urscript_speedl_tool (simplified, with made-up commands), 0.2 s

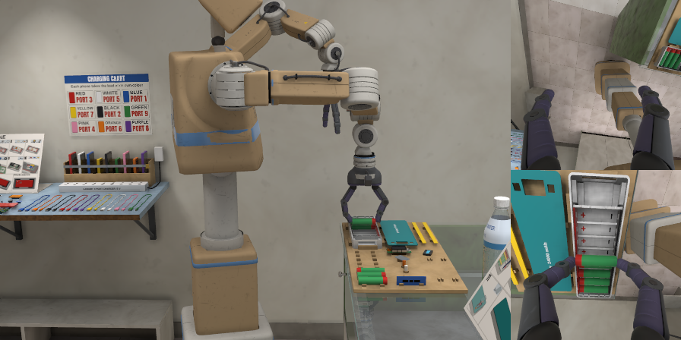R 288 519 1695, 0 100 0, -100 0 8, 60, tips 0 -38 146, 0 38 146. L 238 313 2048, 0 100 0, 16 0 -99, 126, tips 0 75 146, 0 -74 147. Base. Camera 580, -1 22 98, 100 3 0

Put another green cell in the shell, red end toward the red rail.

right: speedl(in_tool([-0.001, -0.002, 0.053, 0.00, 0.00, 0.00]), a=5)
right: rq_move(164)
right: set_thumb([0.000, 0.000, 0.000])
right: set_index([0.000, 0.000, 0.000])
left: speedl(in_tool([0.000, 0.000, 0.000, 0.00, 0.00, 0.00]), a=5)
left: rq_move(0)
left: set_thumb([0.000, 0.000, 0.000])
left: set_index([0.000, 0.000, 0.000])
set_base([0.000, 0.000, 0.00])
